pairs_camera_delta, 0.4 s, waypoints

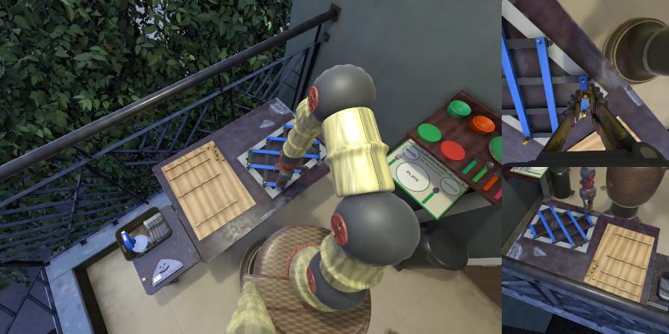R 150 71 1042, -1 43 90, -10 90 -43, 14. Base. Camera 1682, 0 -43 -90

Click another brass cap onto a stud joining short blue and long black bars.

position x=+17 y=+5 z=+20 rotation rx=+0.0 ry=+0.5 rz=-0.3 grip=-14 | base forward=+0 left=+0 turn_left=+0.0
